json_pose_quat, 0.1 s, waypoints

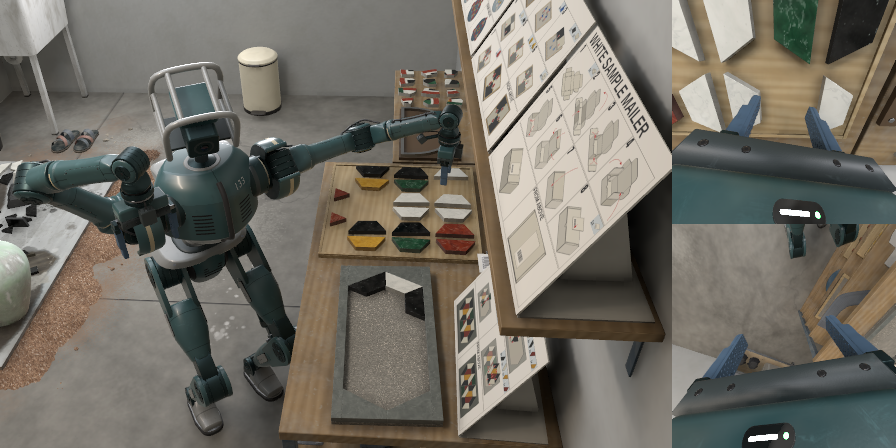R 320 -266 1161, 0 0 -100, 0 100 0, 110. L 253 713 912, 0 -1 -100, -62 79 -1, 63. Base. Camera 1554 -581 2130, -66 44 -61, 57 82 -3
{"right": {"position": [0.320, -0.266, 1.161], "rotation": [0.000, 0.000, 1.000, 0.001], "gripper": 0.110}, "left": {"position": [0.253, 0.713, 0.912], "rotation": [0.001, -0.326, 0.945, -0.003], "gripper": 0.063}, "base": [0.000, 0.000, 0.000]}

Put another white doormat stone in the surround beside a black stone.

{"left": {"position": [0.223, 0.757, 0.906], "rotation": [-0.003, -0.387, 0.922, 0.004]}}
